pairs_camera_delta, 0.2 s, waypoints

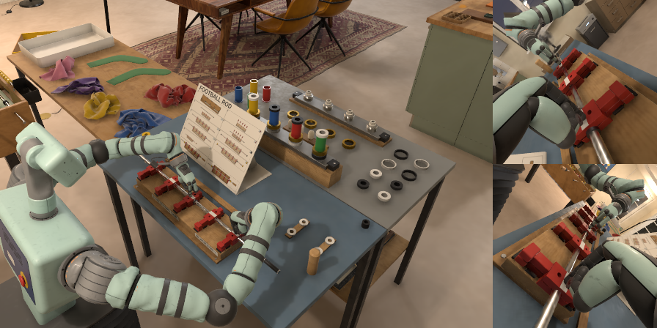R -32 223 1339, -10 70 71, -68 -57 46, 0, tips 19 38 68, 14 40 104, 5 37 62. L -203 110 1475, 9 83 55, -68 -35 64, 0, tips 18 -38 68, 15 -40 105, 5 -37 63. Base. Camera 1089, 0 -77 -64

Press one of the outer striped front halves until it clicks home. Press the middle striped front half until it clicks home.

R: position x=-1 y=+12 z=+10 rotation rx=-0.1 ry=+0.1 rz=-0.1 thumb thumb_x=-2 thumb_y=-1 thumb_z=-1 index index_x=-1 index_y=+0 index_z=+0 middle middle_x=+0 middle_y=-1 middle_z=+0 | L: position x=-2 y=+12 z=+10 rotation rx=+0.0 ry=+0.5 rz=+0.4 thumb thumb_x=+1 thumb_y=-1 thumb_z=+0 index index_x=+1 index_y=+1 index_z=+0 middle middle_x=+0 middle_y=+0 middle_z=+0 | base forward=+0 left=+0 turn_left=+0.0
